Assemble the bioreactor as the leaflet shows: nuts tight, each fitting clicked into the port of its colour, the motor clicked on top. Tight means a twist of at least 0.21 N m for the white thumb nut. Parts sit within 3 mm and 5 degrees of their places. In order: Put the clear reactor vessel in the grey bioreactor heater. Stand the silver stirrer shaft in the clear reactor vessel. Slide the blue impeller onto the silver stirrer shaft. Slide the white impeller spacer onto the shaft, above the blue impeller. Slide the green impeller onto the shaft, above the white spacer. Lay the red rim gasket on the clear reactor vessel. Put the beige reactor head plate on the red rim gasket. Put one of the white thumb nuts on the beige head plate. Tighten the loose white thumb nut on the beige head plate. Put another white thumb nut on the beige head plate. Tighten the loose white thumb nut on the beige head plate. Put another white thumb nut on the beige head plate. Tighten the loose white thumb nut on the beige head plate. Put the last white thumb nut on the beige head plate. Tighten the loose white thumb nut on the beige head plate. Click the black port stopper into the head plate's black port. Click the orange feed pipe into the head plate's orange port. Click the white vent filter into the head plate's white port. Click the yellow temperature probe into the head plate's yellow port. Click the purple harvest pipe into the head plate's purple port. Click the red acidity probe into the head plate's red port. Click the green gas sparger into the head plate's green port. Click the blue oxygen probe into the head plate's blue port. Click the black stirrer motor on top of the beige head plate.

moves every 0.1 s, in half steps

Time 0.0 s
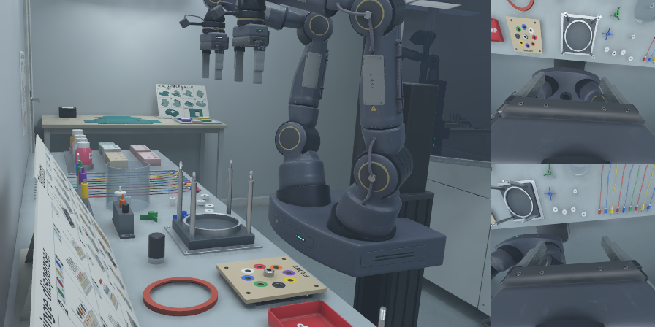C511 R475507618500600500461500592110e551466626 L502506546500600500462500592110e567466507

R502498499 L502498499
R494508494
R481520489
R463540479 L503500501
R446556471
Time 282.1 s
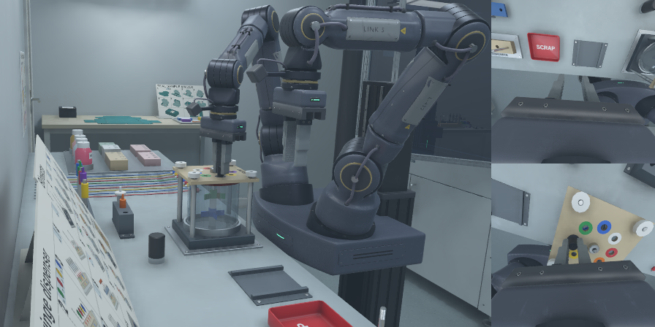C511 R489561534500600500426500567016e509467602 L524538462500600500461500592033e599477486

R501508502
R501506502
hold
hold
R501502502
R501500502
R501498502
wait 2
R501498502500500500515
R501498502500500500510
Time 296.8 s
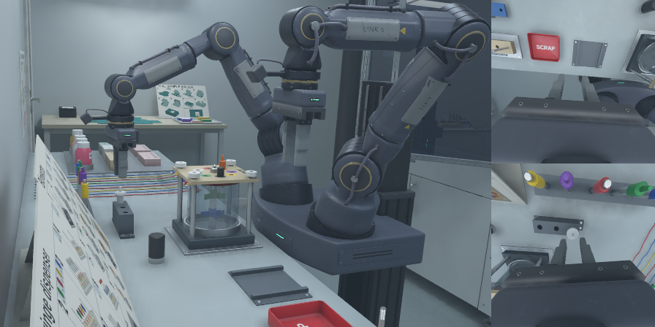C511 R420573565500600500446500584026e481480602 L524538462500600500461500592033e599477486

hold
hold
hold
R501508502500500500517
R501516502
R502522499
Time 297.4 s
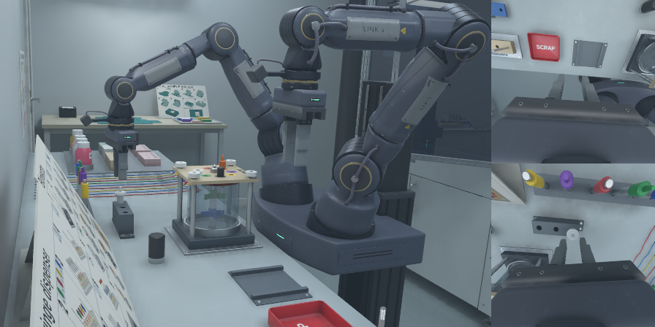C511 R420574565500600500446500584030e480481601 L524538462500600500461500592033e599477486

R502526499
R501534502
R501540502
R501540502
R501530502
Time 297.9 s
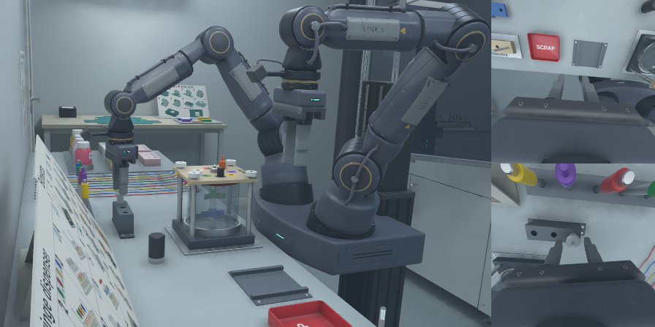C511 R420584564500600500446500584043e477483599 L524538462500600500461500592033e599477486

R501516502
hold
hold
R503498501500500500460
R503500501500500500460
R501500502500500500460
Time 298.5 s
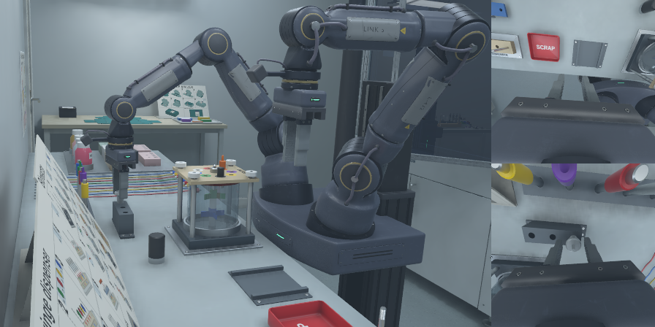C511 R420586564500600500446500584040e476484599 L524538462500600500461500592033e599477486

hold
R501498502500500500467
hold
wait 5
R501482502
R504464502
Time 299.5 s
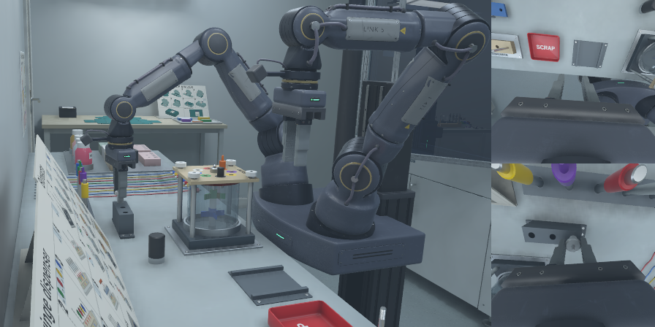C511 R420585564500600500446500584028e476484599 L524538462500600500461500592033e599477486

R519444497
R535430492
R552422488
R561422484
R567424483
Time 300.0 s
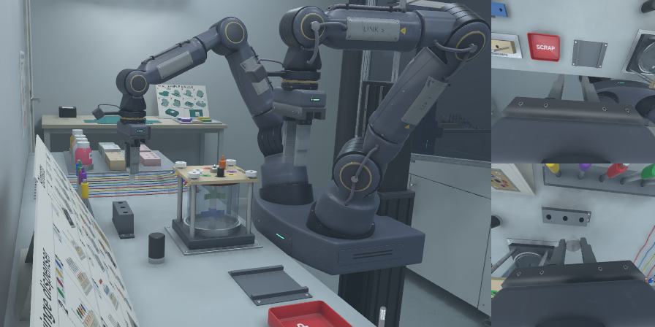C511 R430567561500600500446500584028e488475604 L525538462500600500461500592033e599477486

R569430482
R574432481
R575436480
R581442479
R583452478499500498500
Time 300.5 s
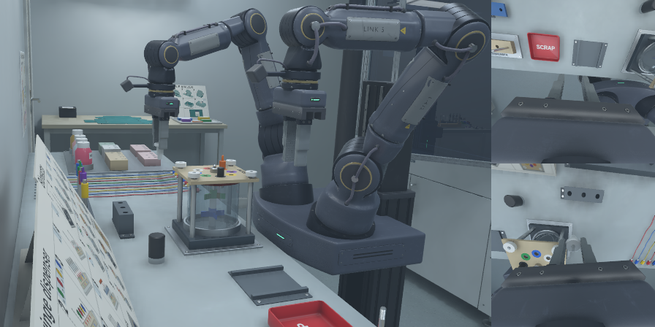C511 R448551556499600500446499584028e501469611 L525538462500600500461500592033e599477486

R591466475
R590486478
R578506481
R561522484
R537530491
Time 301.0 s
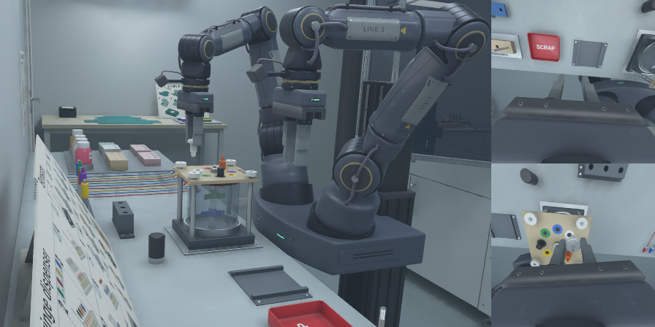C511 R471547550500600500446500584028e508467616 L525538462500600500461500592033e599477486

R515526497
R503514501
hold
hold
hold
R501502502
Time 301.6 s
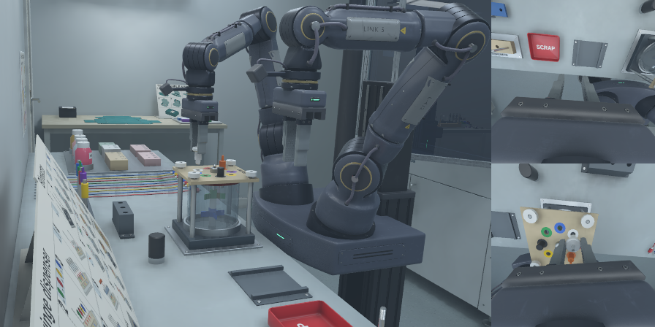C511 R473551549500600500446500584028e508467615 L524538462500600500461500592033e599477486

R502506503
R502508503
R501508502
R501508502
R501508502
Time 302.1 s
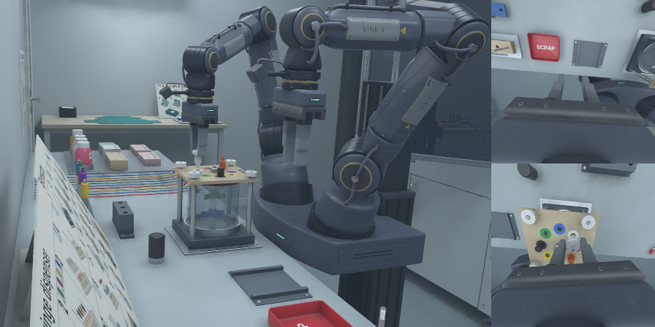C511 R473553549500600500446500584028e507467614 L524538462500600500461500592033e599477486

R502510503
R502510503
R501508502
R501508502
R501510502
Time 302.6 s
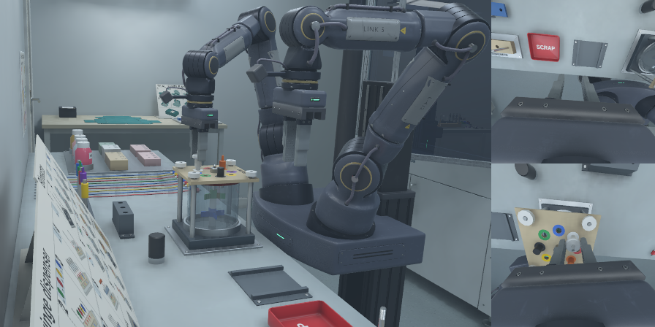C511 R473556549500600500446500584028e507467613 L524538462500600500461500592033e599477486

R501510502
R501508502
R502506503
R502506503
hold
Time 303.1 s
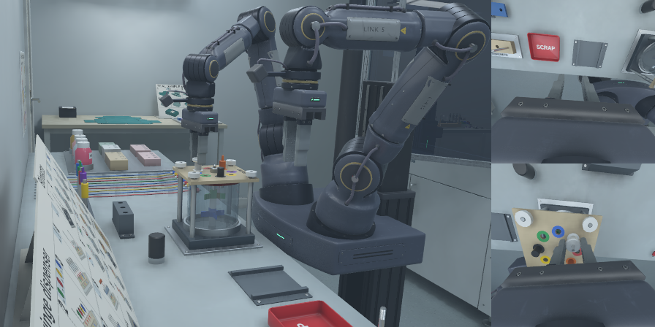C511 R473558549500600500446500584028e506467613 L525538462500600500461500592033e599477486

hold
R501502502
R501498502
hold
hold
R501498502500500500514
R501498502500500500512
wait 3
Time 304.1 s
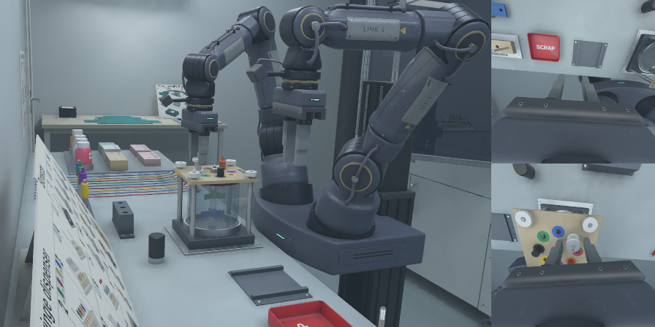C511 R473558549500600500446500584040e506467613 L524538462500600500461500592033e599477486

hold
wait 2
R502480503
R499460503
R497452502
R488456500500498500500
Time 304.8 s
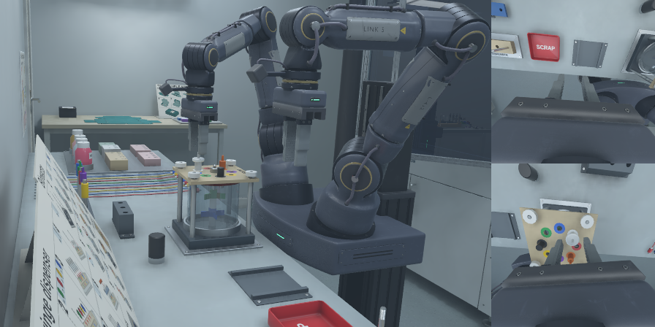C511 R473550549500600500446500584040e507467615 L525538462500600500461500592033e599477486

R457472496500496500500
R425494491500494500500
R403510489500494500500e463512450
R397518488500492500500
R398522489498492501500
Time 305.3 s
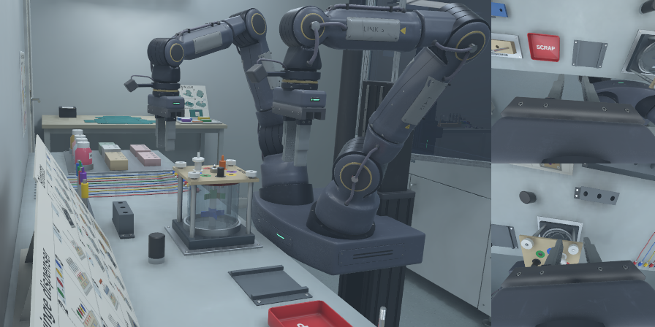C511 R450550546501600500441500581040e500470605 L524538462500600500461500592033e599477486

R399526491498492501500
R398528489499492503500
R398528489501494502500
R401528490500494500500
R400528488498492501500
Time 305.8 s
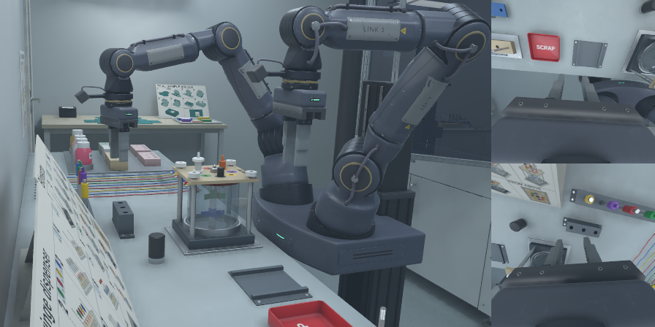C511 R422558543501600500435501576040e483481592 L524538462500600500461500592033e599477486

R405528489499492503500
R418526491499494503500
R441518493498496501500
R462510496
R483504499
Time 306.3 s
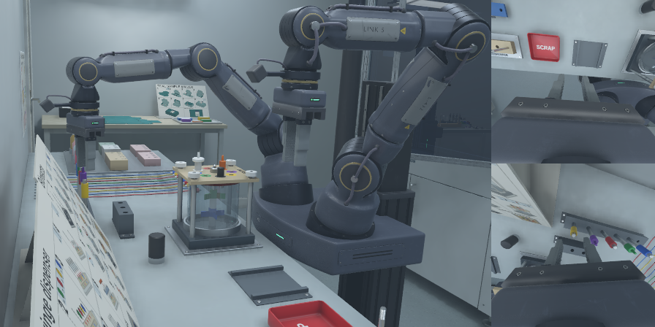C511 R405563540501600500432501574040e469495585 L524538462500600500461500592033e599477486

hold
hold
R501510502501498502490
R499524503
R501536502
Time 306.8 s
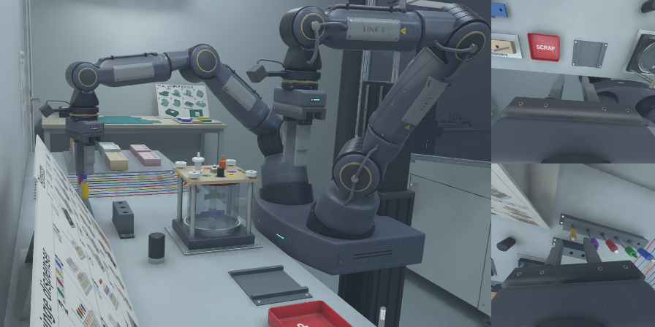C511 R405567540500600500432500573032e469496584 L524538462500600500461500592033e599477486

R501538502
R501540502
R501540502
R501532502
R501524502
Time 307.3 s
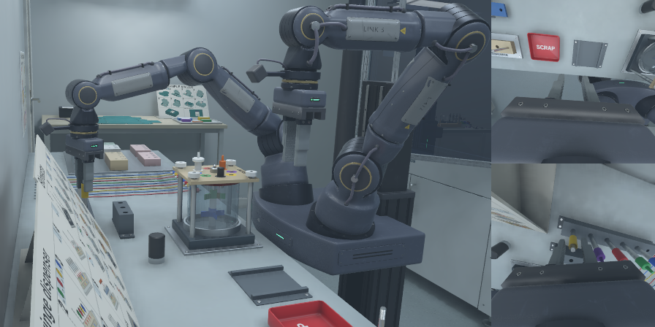C511 R405577540500600500432500573030e467499584 L524538462500600500461500592033e599477486

R501514502
hold
hold
hold
R501498502498500501470
hold
